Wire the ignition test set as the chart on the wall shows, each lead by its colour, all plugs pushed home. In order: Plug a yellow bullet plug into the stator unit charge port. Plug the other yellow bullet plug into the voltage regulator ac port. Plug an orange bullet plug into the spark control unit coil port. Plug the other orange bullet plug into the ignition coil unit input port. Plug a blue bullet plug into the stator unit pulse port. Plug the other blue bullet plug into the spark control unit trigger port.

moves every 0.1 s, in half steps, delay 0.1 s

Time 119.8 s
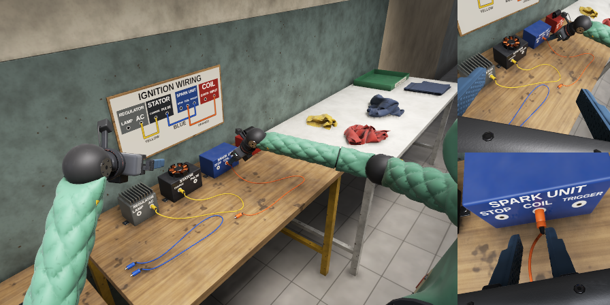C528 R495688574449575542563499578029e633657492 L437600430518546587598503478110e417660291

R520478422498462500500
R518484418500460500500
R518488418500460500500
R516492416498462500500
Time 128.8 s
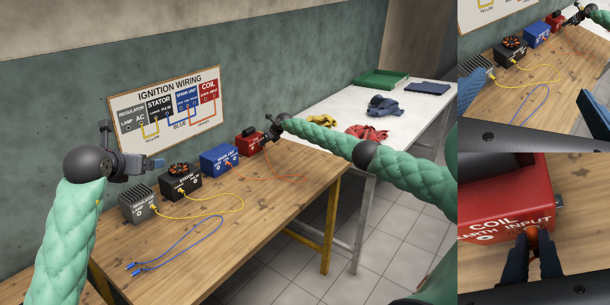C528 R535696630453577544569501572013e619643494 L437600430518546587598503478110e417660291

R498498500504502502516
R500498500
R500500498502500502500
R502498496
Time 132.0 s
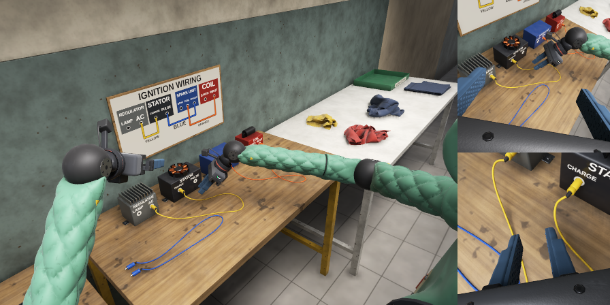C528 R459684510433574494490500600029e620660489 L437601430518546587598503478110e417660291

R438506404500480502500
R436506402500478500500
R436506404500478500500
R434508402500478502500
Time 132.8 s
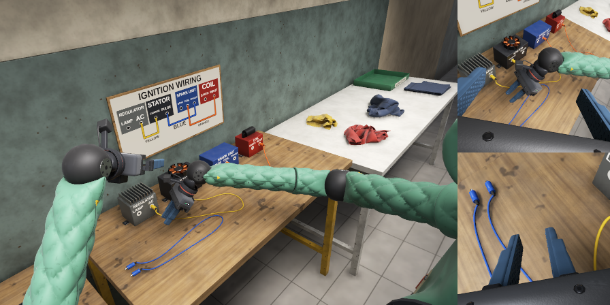C528 R430688470438574472459500591029e591663479 L437601430518546587598503478110e417660291

R438518408500480502500
R440518412500480500500
R442522414500478500500
R452524428500478502500
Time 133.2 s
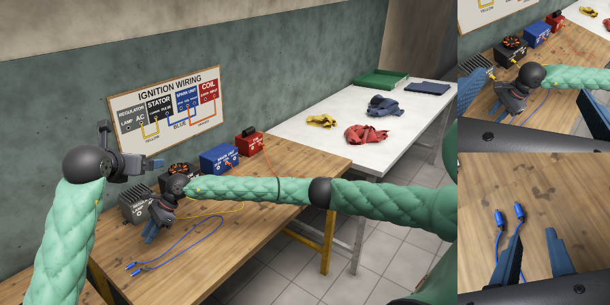C528 R416692451443573463446500584029e575663470 L437601430518546587598503478110e417660291

R466526446500480502500
R480522466500484500500
R490516480500490500500
R498508494
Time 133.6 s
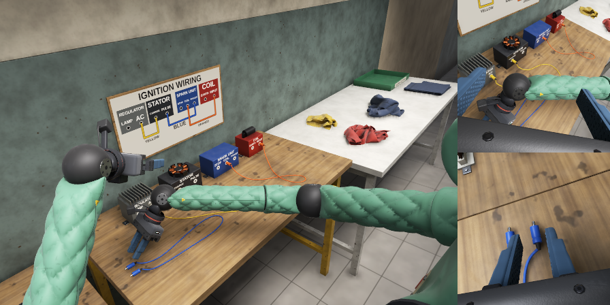C528 R408697441448573455435500576029e563664462 L437601430518546587598503478110e417660291

R502502498
hold
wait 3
R504498502
R504498504
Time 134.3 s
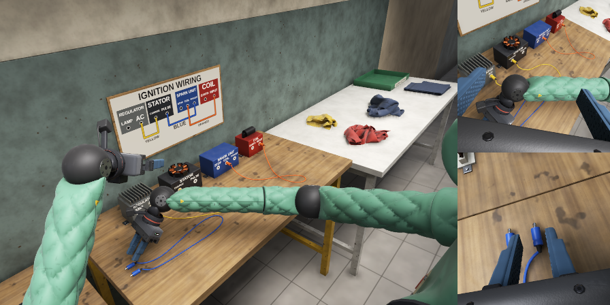C528 R408698440449573455434500575029e562665461 L437601430518546587598503478110e417660291

hold
hold
hold
R498510496500498500500
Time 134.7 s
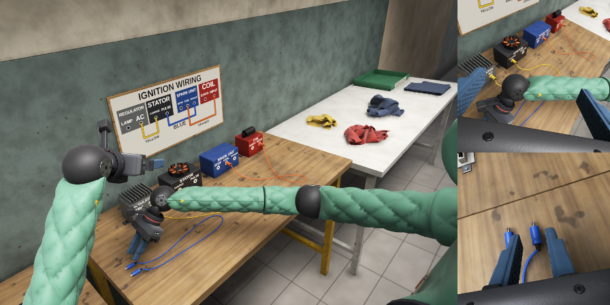C528 R408698441449573455434500575029e562665461 L437601430518546587598503478110e417660291

R494522492
R494530490
R496528492
R498524496
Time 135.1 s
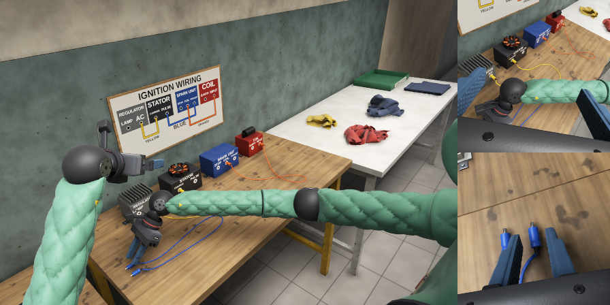C528 R407703440449573454434500575029e561666459 L437601430518546587598503478110e417660291

R500516500
R502506500
hold
R504498500500500502471
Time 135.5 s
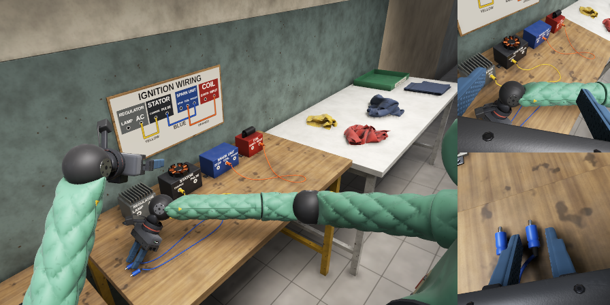C528 R406706440449573454434500575029e560667457 L437601430518546587598503478110e417660291

R504498500
hold
hold
hold
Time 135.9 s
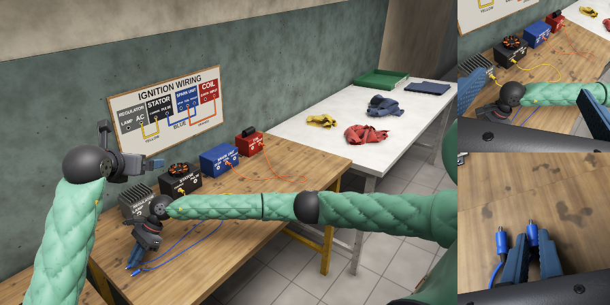C528 R406706440449573454434500575013e560668458 L437601430518546587598503478110e417660291

hold
hold
hold
R502486500
R504472502
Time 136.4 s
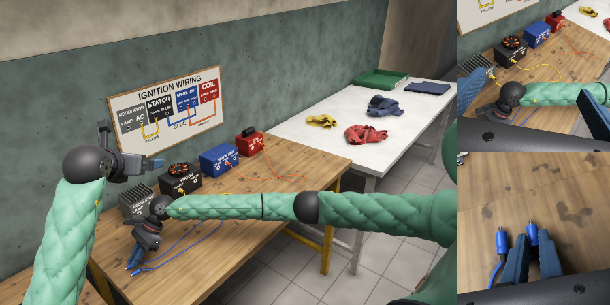C528 R406706440449573454434500575013e560668458 L437601430518546587598503478110e417660291

R512452514500506500500
R524438528500514500500
R538436546500522500500
R548442564498532500500e558492550
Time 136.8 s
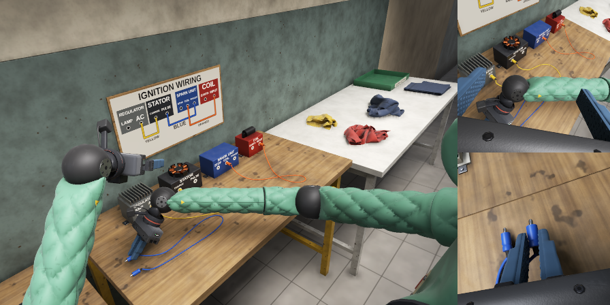C528 R408698442447573457437500578013e564664462 L437601430518546587598503478110e417660291

R556456576498536500500
R560468578500538500500
R558476578500536500500
R558480582500536500500
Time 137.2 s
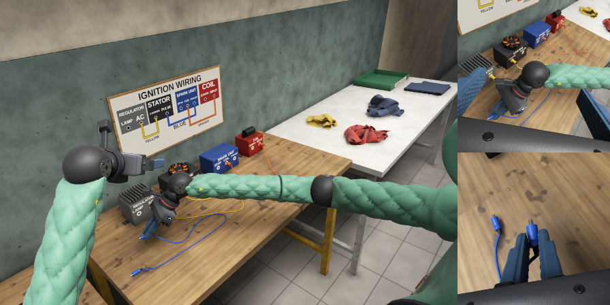C528 R419688457438573472459500591013e579662473 L437601430518546587598503478110e417660291

R560486586500538500500
R560490586500538500500
R558496586500536502500
R558498588500536502500
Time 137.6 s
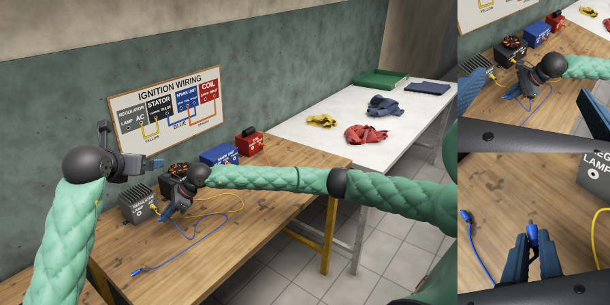C528 R432685475432573490485500599013e594661481 L437601430518546587598503478110e417660291

R558500588500538500500
R556500588500538500500
R556502592500538500500
R554506592500538500500
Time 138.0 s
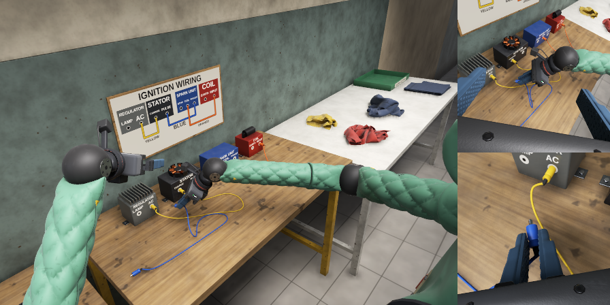C528 R444685493432573508513500599013e606662485 L437601430518546587598503478110e417660291

R552510592500538500500
R550514594502538500500
R544514594502536500500
R540516598500538500500
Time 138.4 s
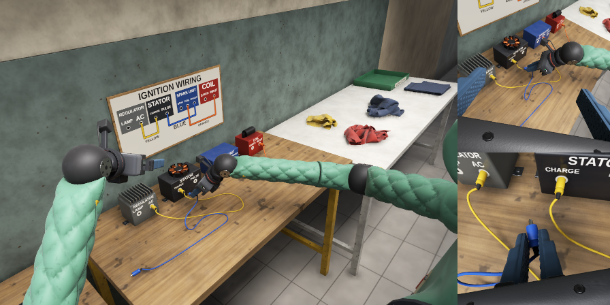C528 R455687513436573526539500592013e615663487 L437601430518546587598503478110e417660291

R530520596500538500500
R518524590502536500500
R502526574502528500500
R492522554500520500500
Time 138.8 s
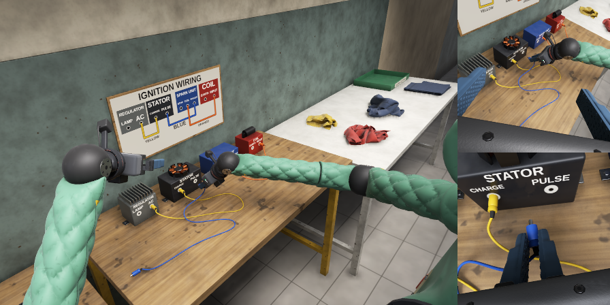C528 R462692533446573542562500578013e615664487 L437601430518546587598503478110e417660291

R486514534
R490508520502504500500
hold
R500500500
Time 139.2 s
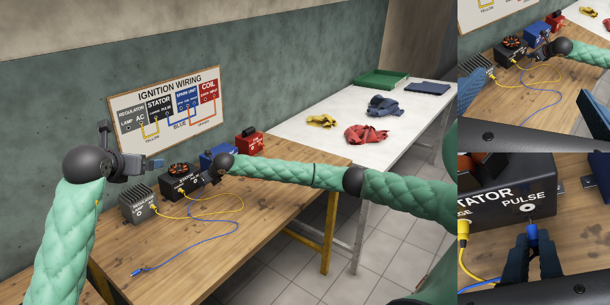C528 R460696542450573547569500572013e609664485 L437601430518546587598503478110e417660291

hold
hold
hold
hold
R500498498
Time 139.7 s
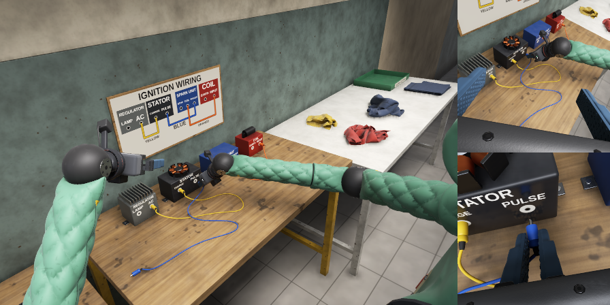C528 R460696542450573548569500572013e609664485 L437601430518546587598503478110e417660291

hold
R502498498
hold
hold
R498498506
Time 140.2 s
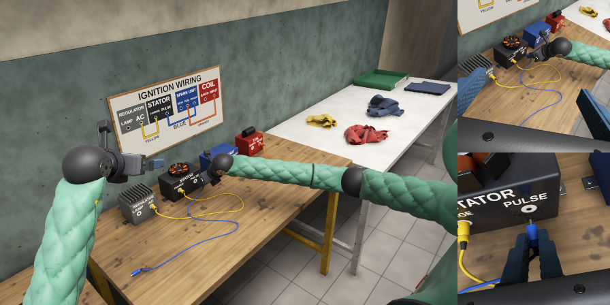C528 R459696542450573548569500572013e609664485 L437601430518546587598503478110e417660291

R492498510
R490498512
R492498510
R492496510
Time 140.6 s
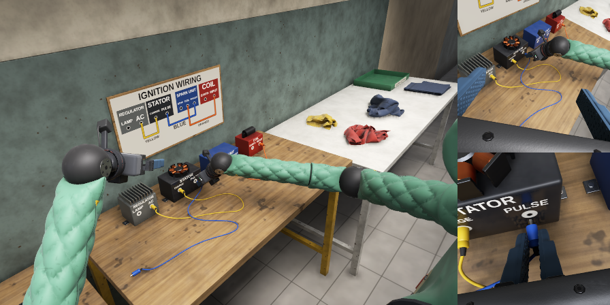C528 R458696543451573548569500572013e606664485 L437601430518546587598503478110e417660291

R492498510
R492498510
R490498510
R490498512
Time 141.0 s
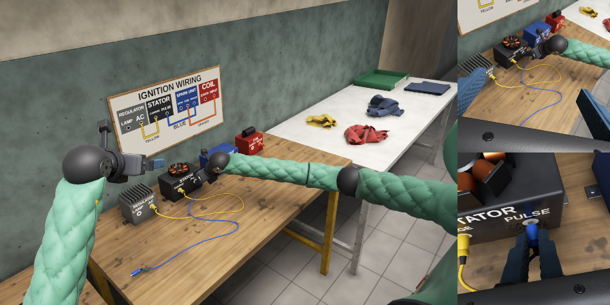C528 R456696545451573547569500572013e604663484 L437600430518546587598503478110e417660291

R490500512
R494500508
hold
hold
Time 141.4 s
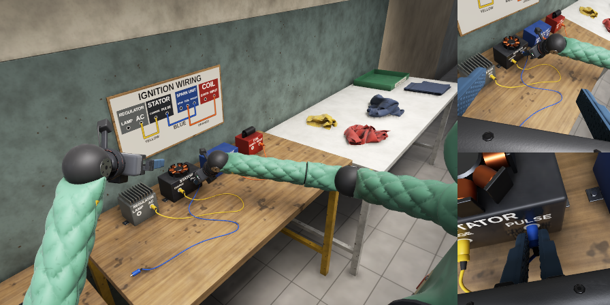C528 R455696546451574547569500572013e602662484 L437600430518546587598503478110e417660291

R498500506
R502500504502500504516
R502500502
hold
hold
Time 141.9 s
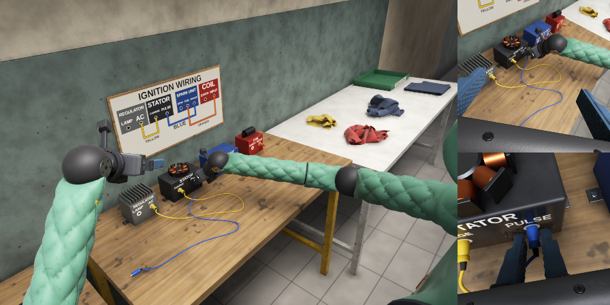C528 R455696546450573547569500572028e602663484 L437601430518546587598503478110e417660291

R504496498
R508488492
R512480482500500500500
R514468460500496500500
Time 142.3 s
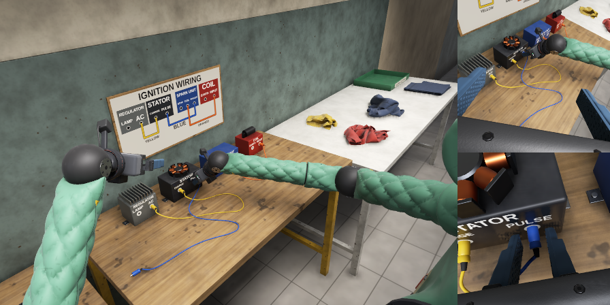C528 R455695546450572548569500572029e603663484 L437601430518546587598503478110e417660291

R510460436500490500500
R500458412500480500500
R488466398500470500500
R478476394498464500500
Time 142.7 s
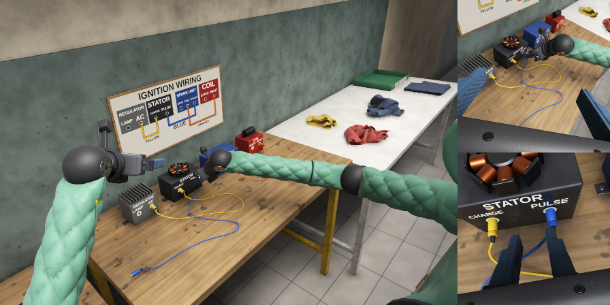C528 R456688533447572544563500577029e608662486 L437601430518546587598503478110e417660291

R472482392498462500500
R466486388500460500500
R464490390500460500500
R462494390498460498500e470494492
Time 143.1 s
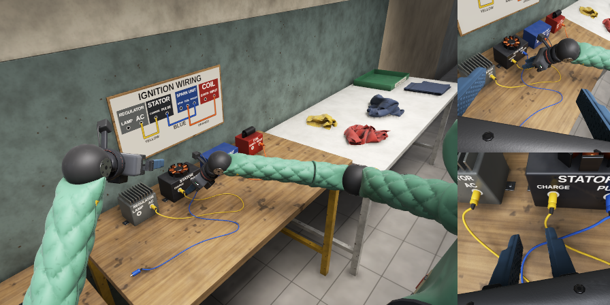C528 R449684511437572529541500591029e608662486 L437601430518546587598503478110e417660291

R462496392498462498500e468492492
R462498392500462500500e462502486
R462502394500462500500e458506482
R462504396500462500500
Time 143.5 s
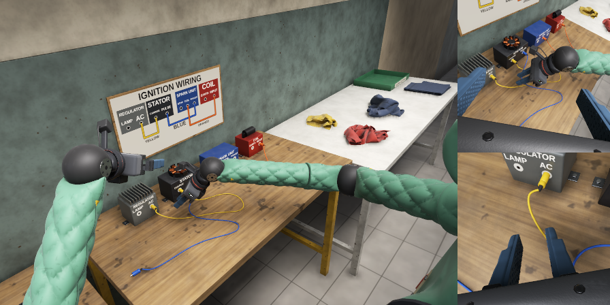C528 R440683488432573510514500599029e602662484 L437601430518546587598503478110e417660291

R460506396498462500500
R460512400498462500500
R460514398500462500500
R458518396500462500500
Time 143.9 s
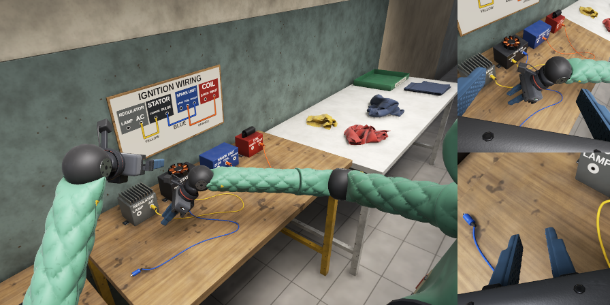C528 R431685467433573490486500599029e592663480 L437601430518546587598503478110e417660291

R458520400500462500500
R460526404500460500500
R464530414500462500500
R470536428500462500500
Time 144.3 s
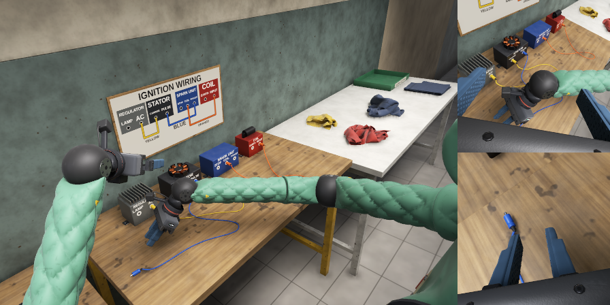C528 R421690446438573472459500591029e579664473 L437601430518546587598503478110e417660291

R480534448500464500500
R490528468500472500500
R496518482500482502500
R500508492500490500500
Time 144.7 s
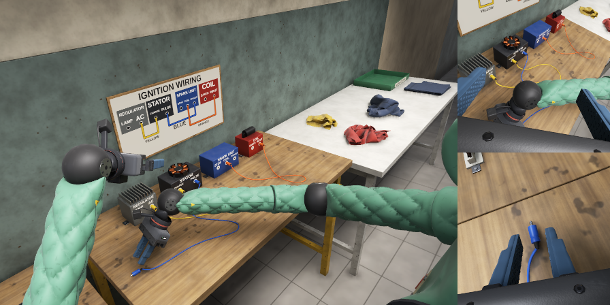C528 R415697434447573458438500578029e569666465 L437601430518546587598503478110e417660291

hold
R502498500
hold
hold
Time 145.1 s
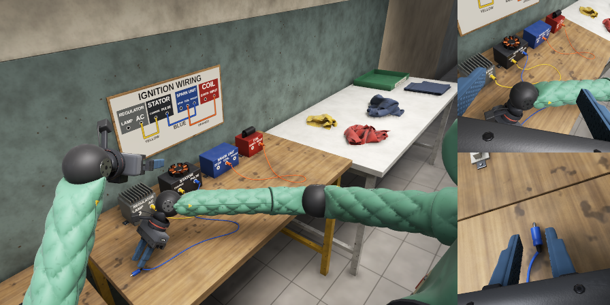C528 R414698433449573455434500575029e568667464 L437601430518546587598503478110e417660291

hold
R498510496
R494522494
R494530492500498500500
R496528494
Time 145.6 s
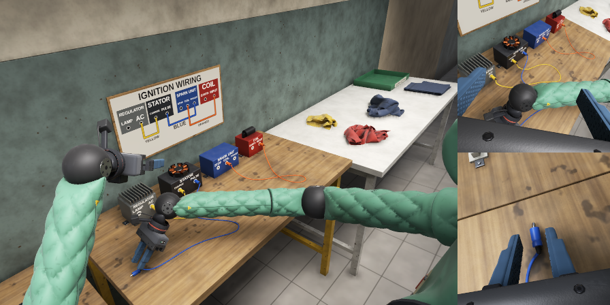C528 R414701433449573455434500575029e567668463 L437601430518546587598503478110e417660291

R500522496
R502514498
R502508500
R502502500
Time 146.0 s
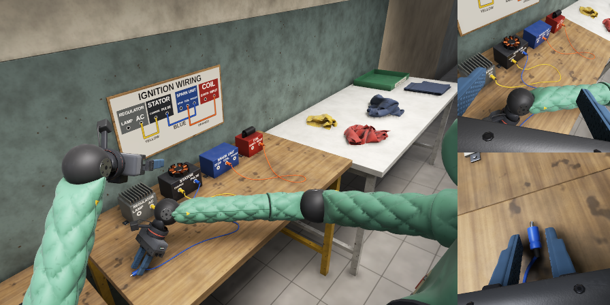C528 R413706432450574455434500575029e566670461 L437601430518546587598503478110e417660291

hold
R502498500500500502471
hold
R504498500500500500500
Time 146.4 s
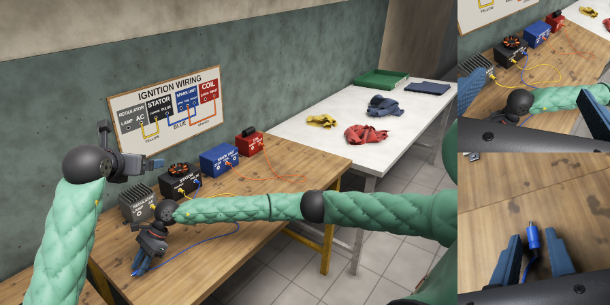C528 R413706432449573455434500575029e566670461 L437601430518546587598503478110e417660291

hold
hold
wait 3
R502486500
R506470506
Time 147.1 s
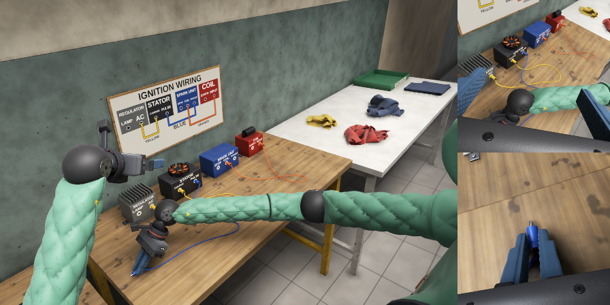C528 R413706432449573455434500575013e566670461 L437601430518546587598503478110e417660291

R520452524500506500500
R534442544500512500500
R548442566500518500500
R558452578500522500500
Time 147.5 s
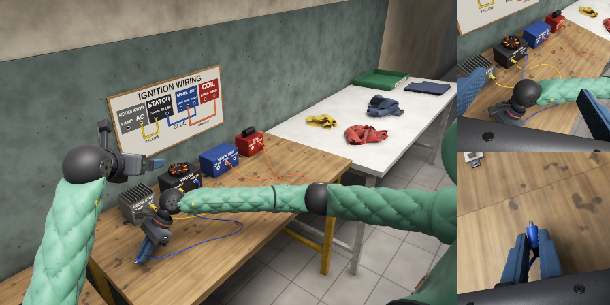C528 R417696439447574458438500579013e571667466 L437601430518546587598503478110e417660291

R564464586498526500500
R566470590498528500500e576500544
R564476590500526502500
R564482592500526500500
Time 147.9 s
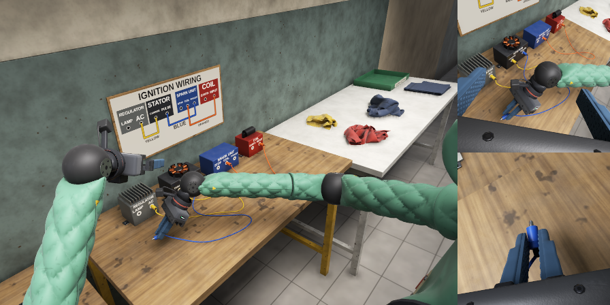C528 R431689456440573469454501589013e587664477 L437601430518546587598503478110e417660291

R566484594500526500500
R566488592500526500500
R568490596500528500500
R568492596500528500500
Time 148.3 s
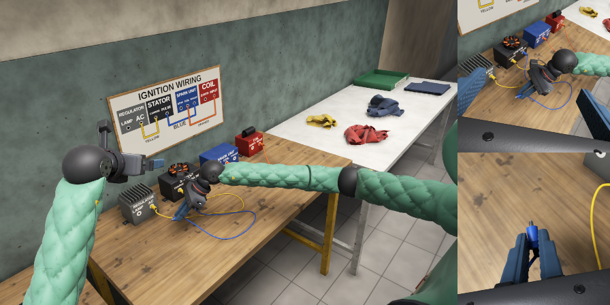C528 R445686476435573481473500596013e603663484 L437601430518546587598503478110e417660291

R566494596500526500500
R564496594500526500500
R566496598500526500500
R564496594500526500500
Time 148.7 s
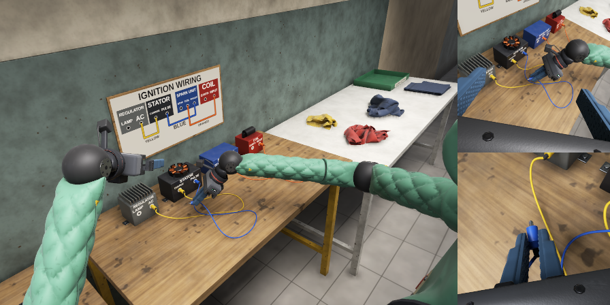C528 R459685496432573494492501600013e619662489 L437601430518546587598503478110e417660291

R564498598500528500500
R564500598502526500500
R564502598502526500500
R564502600500528502500
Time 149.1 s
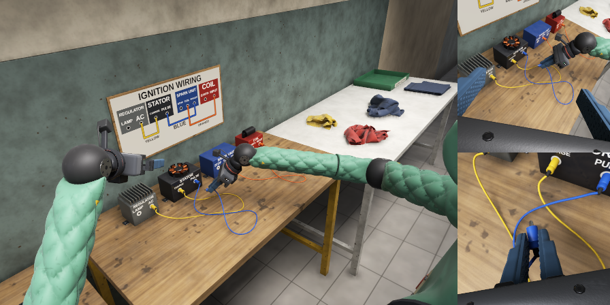C528 R473685517433573508511500599013e631660491 L437601430518546587598503478110e417660291

R562504600500528502500
R562506598500526500500
R560506598500526500500
R558506600500528500500
